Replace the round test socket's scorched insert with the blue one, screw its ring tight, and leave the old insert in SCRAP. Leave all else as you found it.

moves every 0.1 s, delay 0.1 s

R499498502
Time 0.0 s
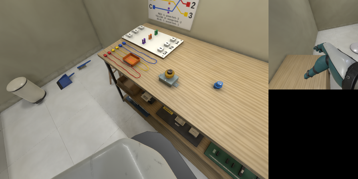C555 R629558212559558556564508424096t515488623i521606624m504606625r487607622l472604602e550483152 E560552

R498496501
R498492501e500496497
R498486501e500487501
R498479501500500499500e499476506
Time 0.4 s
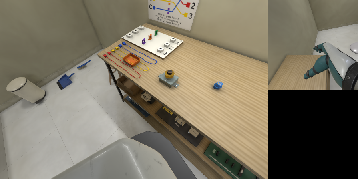C555 R629558212559557556564508424096t515488623i521606624m504606625r487607622l472604602e550484152 E560552

R497476501e498474504
R498472501e497473502
R499469501e496474500
R499473501e498475500
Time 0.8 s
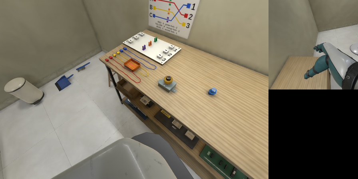C554 R633557214560557556564508424096t515488623i521606624m504606625r487607622l472604602e552482157 E560552

R499476501e500477499
R498476500e499479496
R498473500501500499500e498479494
R496470500501500498500e496478493
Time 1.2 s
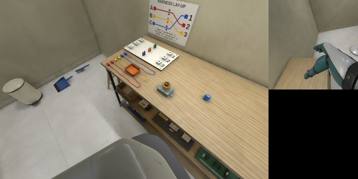C553 R635557215560557556564508424096t515488623i521606624m504606625r487607622l472604602e554481160 E560552

R496469500501500498500e495479492
R495470500e495480492
R496470500501500499500e496480492
R496470500501500498500e496479493
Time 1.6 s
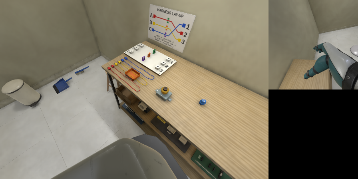C552 R637554216561555557564508424096t515488623i521606624m504606625r487607622l472604602e554481160 E560552

R497471500e497479493
R497473500500500499500e498479494
R497472501500500499500e498479494
R497473501e498480494
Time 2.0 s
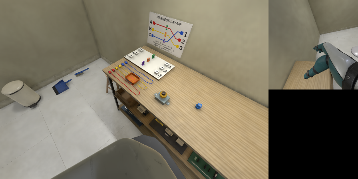C552 R638552217562553558565507424096t515488623i521606624m504606625r487607622l472604602e553481160 E560552

R498473501501500499500e498481493
R498475501e500481494
R498476501e501480495
R498480502e504478499
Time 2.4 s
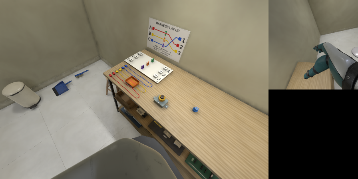C551 R639551217563552558565507424096t515488623i521606624m504606625r487607622l472604602e553481160 E560552

R499485502e505483499
hold
hold
hold
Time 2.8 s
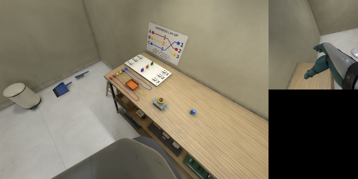C551 R639553217562552558565507424096t515488623i521606624m504606625r487607622l472604602e555479162 E560552

hold
hold
hold
hold
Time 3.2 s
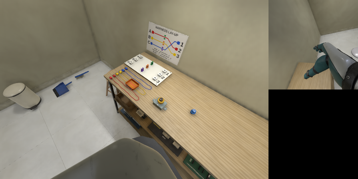C551 R639553217562552558565507424096t515488623i521606624m504606625r487607622l472604602e554479162 E560552

R500498503501500500500
R500500504502500501500
R499502505504500502500
R498505506507500503500
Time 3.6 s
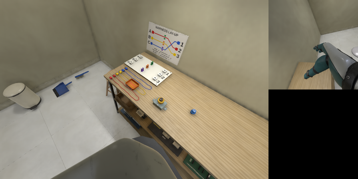C551 R639553218562552559565509424096t515488623i521606624m504606625r487607622l472604602e555480162 E560552

R498506508509500504500
R498508509511500505500
R498509511514500507500
R498510513516501508500
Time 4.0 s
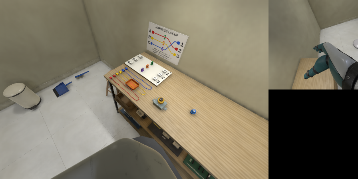C551 R638556220559547566564523426096t515488623i521606624m504606625r487607622l472604602e557482159 E560552

R497510514518501509500
R496511516520501510500
R495511518523501512500
R495511519524501513500
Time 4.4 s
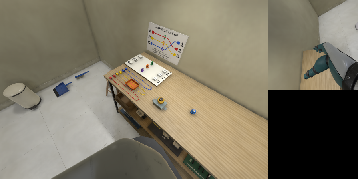C551 R637560226554535576558550435096t515488623i521606624m504606625r487607622l472604602e561488153 E560552

R495510520526502514500
R495509521528502515500
R495508522530503516500
R495506522531503517500
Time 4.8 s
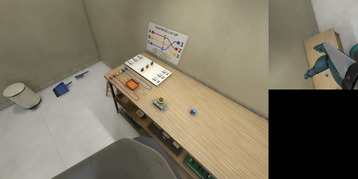C551 R635564233551516584542581459096t515488623i521606624m504606625r487607622l472604602e567499145 E560552

R495504522532504519500
R495501522533504520500
R496499520534505521500
R498497519535505522500
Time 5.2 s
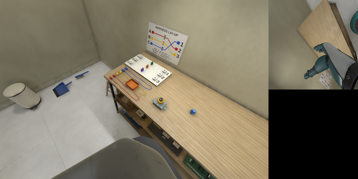C551 R634565240556492583516599499096t515488623i521606624m504606625r487607622l472604602e573514138 E560552

R500496517536505522500e509554485
R501494514538505523500e505555489
R503493511539506524500e504557489
R505491508539506525500
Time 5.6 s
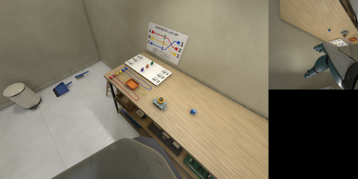C551 R634562245568472568487587548096t515488623i521606624m504606625r487607622l472604602e576535132 E560552

R507494504539506525500
R509493500540506525500
R511494495540506526500e493545502
R511498492540506525500e490546504
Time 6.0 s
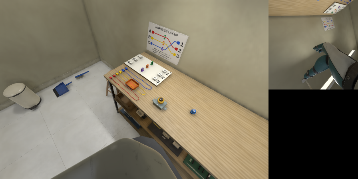C551 R639559243584468545469539586096t515488623i521606624m504606625r487607622l472604602e575559130 E560552

R513500488540506525500
R514503485541506524500
R515507482540507524500
R515512479540508523500
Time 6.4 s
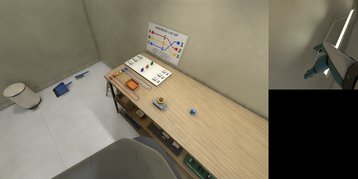C551 R645561236596482523473476593096t515488623i521606624m504606625r487607622l472604602e571579133 E560552

R515516476540508522500
R514521475540508521500
R512525474539509520500
R510530474538509519500
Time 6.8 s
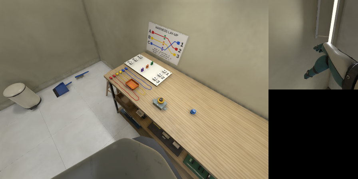C551 R652570225600505508498425566096t515488623i521606624m504606625r487607622l472604602e562599140 E560552

R507534475536510517500
R505537476535510516500
R502539477534511516500
R499540479532511515500
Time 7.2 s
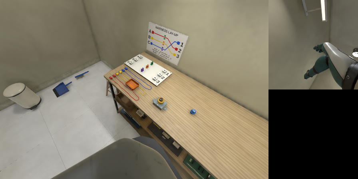C551 R655585214596526503525405521096t515488623i521606624m504606625r487607622l472604602e551613150 E560552

R496542481531512514500
R494542483529512513500
R492542486527512512500
R490541488524512511500
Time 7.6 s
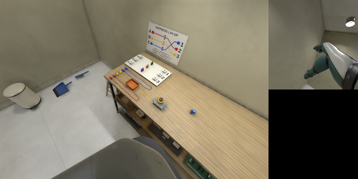C551 R653603206590543503543413475096t515488623i521606624m504606625r487607622l472604602e541623161 E560552

R488539491522512511500
R487537493520511510500
R487534495518510509500
R486532496517510508500
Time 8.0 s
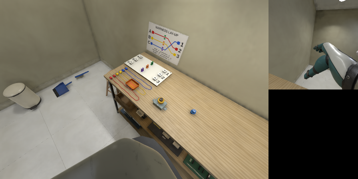C551 R648620202584554505547432444096t515488623i521606624m504606625r487607622l472604602e532628171 E560552

R487527498514509507500
R488524499512508506500
R489521500510507506500
R490517501509506505500
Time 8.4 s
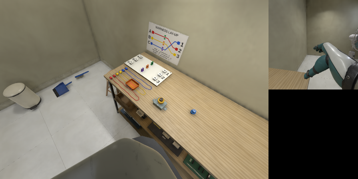C551 R643631201579561506545449427096t515488623i521606624m504606625r487607622l472604602e526630178 E560552

R492513501507505504500
R494509501504504503500
R496505501502502502500
hold
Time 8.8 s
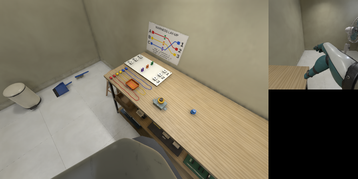C551 R640637201576564507542458420096t515488623i521606624m504606625r487607622l472604602e523631182 E560552

R499500501501500500500
hold
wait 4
R500497502
hold
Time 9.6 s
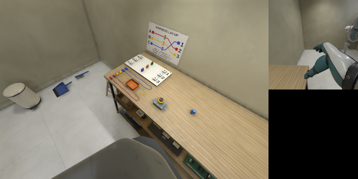C551 R639637201576564507542459419096t515488623i521606624m504606625r487607622l472604602e522631182 E560552

hold
hold
B500500501
B499502506
B497504515
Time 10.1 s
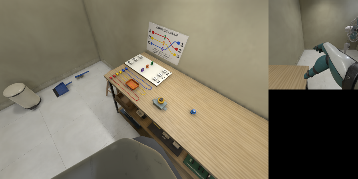C551 R639637201576564507542459419096t515488623i521606624m504606625r487607622l472604602e522631182 E560552

B495507525
B493509533
R499498502 B491512543
B490514551
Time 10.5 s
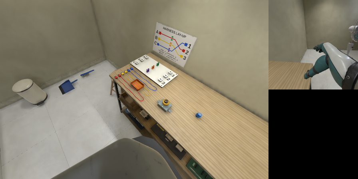C551 R639637201576564507542459419096t515488623i521606624m504606625r487607622l472604602e522631183 E560552

B488516559
B486517565
B485519570
B484520575
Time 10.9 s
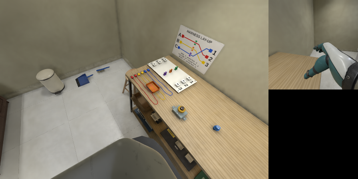C551 R639637201576564507542459419096t515488623i521606624m504606625r487607622l472604602e522631182 E560552

B483521580
B483521582
B483522583
B482523585
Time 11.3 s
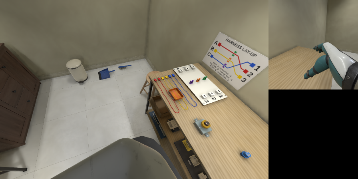C551 R639637201576564507542459419096t515488623i521606624m504606625r487607622l472604602e522631182 E560552

B482523585
B482522583
B483521579
B484520575
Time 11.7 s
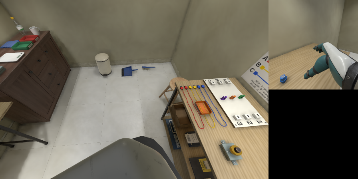C551 R639637201576564507542459419096t515488623i521606624m504606625r487607622l472604602e522631182 E560552

B485518570
B486517565
B488515558
B490513549
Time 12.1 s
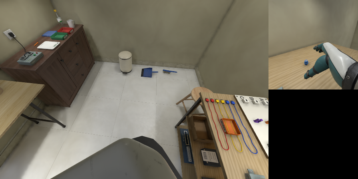C551 R639637201576564507542459419096t515488623i521606624m504606625r487607622l472604602e523631182 E560552

B492511541
B494509532
B496506523
B497504513
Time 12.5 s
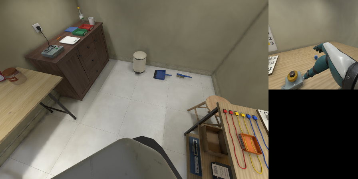C551 R639637201576564507542459419096t515488623i521606624m504606625r487607622l472604602e523631182 E560552

hold
hold
hold
hold
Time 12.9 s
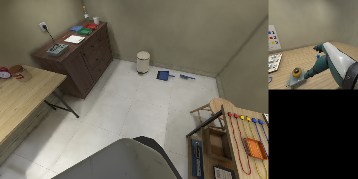C551 R639637201576564507542459419096t515488623i521606624m504606625r487607622l472604602e523631182 E560552

hold
hold
E490500
E469499
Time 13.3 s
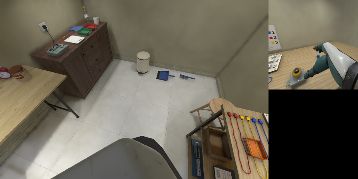C551 R639637201576564507542459419096t515488623i521606624m504606625r487607622l472604602e522631182 E560552

E439498
E408496
E379496
E357495
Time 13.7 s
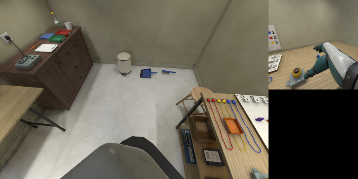C551 R643637238572564527562459433096t515488623i521606624m504606625r487607622l472604602e535631189 E545551

E342494
E335494
E336494
E346495
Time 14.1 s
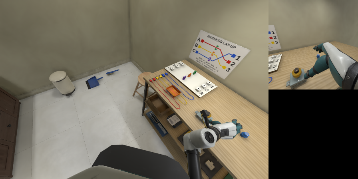C549 R611637323540564565590459485096t515488623i521606624m504606625r487607622l472604602e556631218 E508550

E364495
E390496
E421497
E454498
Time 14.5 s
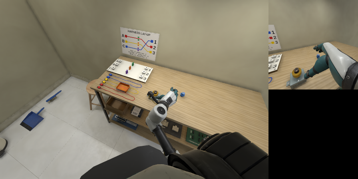C548 R547637367499564577584459536096t515488623i521606624m504606625r487607622l472604602e556632249 E475549

hold
hold
hold
hold
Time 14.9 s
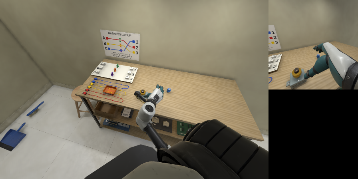C548 R531637371490564576579459545096t515488623i521606624m504606625r487607622l472604602e554632254 E469548

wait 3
Rr500498500
Ri501500500m501500500r500475500l501490505
Ri502500500m502500500r501445484l504460505
Ri502500500r502441459l507438483
Rr502462446l506448457
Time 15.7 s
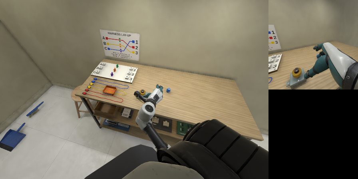C548 R531637371490564576579459545096t515488623i522605624m505606625r488564615l474577610e553632254 E469548

Rr502487462l503476456
Rl500498475
Rr500500496l500501491
R499499501499501500500t500506501i501490501m500493500l500500496
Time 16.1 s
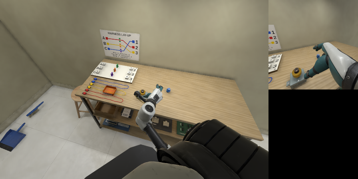C548 R531637371490564576579459545096t515488623i523606624m506606625r490540567l478539563e553632254 E469548

R497501504496504499500t500512501i501485501m500488500
R494503507492507499500t500513501i500486500m500488500
R492504511488510499500t500512500i500496500m500488500
R491505513486513500500t500505500i500496500m500495500
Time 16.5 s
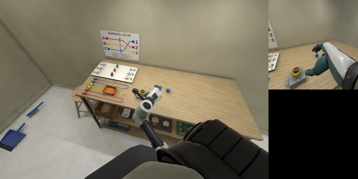C548 R530639372496570572582462542077t515500624i524590625m506594625r490540566l478539560e549633257 E469548

R490505514485514500500t500504500m500495500
R490506514484514501500t500504500m500499500
R491506514485513502500t500510500i500496500m500496500r500500498l501501498
R492506514485514502500t500504500i500498500m500498500r500500499l501500499
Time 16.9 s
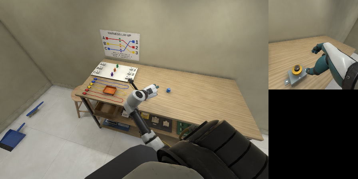C548 R528642377507583555589470533067t515506624i524587625m506589625r490540566l478539560e535633270 E469548

R493506513485514503500t500498500i500501500m500499500r500500501l501500500
R493505513485514504500i500502500r500500501l500500501
R493506513485513505500
R493506514485513505500
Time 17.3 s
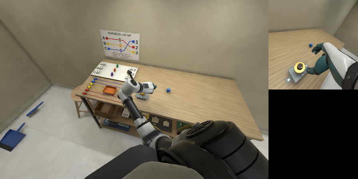C548 R525646382511593535596480521065t515507624i524587625m506587625r490540566l479539560e526628286 E469548

R494506514486514506500
R494506513487514506500
R494508512488514507500
R494511511489515507500
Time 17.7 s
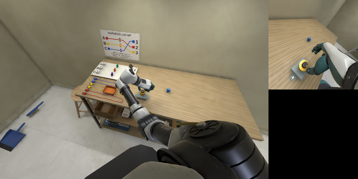C548 R522649387509599515599491505066t515506624i524587625m506587625r490540566l478539560e520620302 E469548

R496515510490516507500
R496519507492517506500
R498519504495515504500
R499517501498513503500
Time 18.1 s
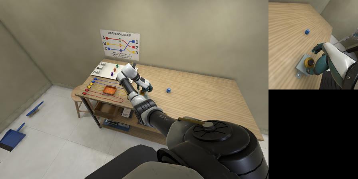C548 R520657390502600501598499483066t515506624i524587625m506587625r490540566l478539560e516609315 E469548

R500513499500509501500
R500508498500506500500
R499503498500503500500
hold
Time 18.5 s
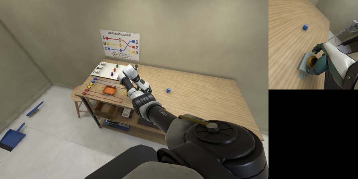C548 R520662390500600499596499471066t515506624i524587625m506587625r490540566l478539560e514602320 E469548

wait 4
R500498498
hold
hold
R500497498t500502500i500499500m500499500
R497496496t500505500i500495500m500495500
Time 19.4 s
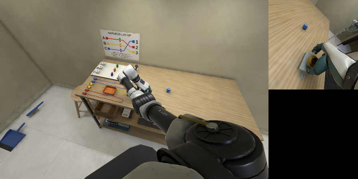C548 R520662390500600500596500471066t515506624i524587625m506587625r490540566l478539560e513602320 E469548

R495495494t500505500
R495496494t500501500i500499500m501500500
Rt500508500i500497500m500497500r500500499l500500499
Rt499500500i500499500m500499500r500501500l501500500
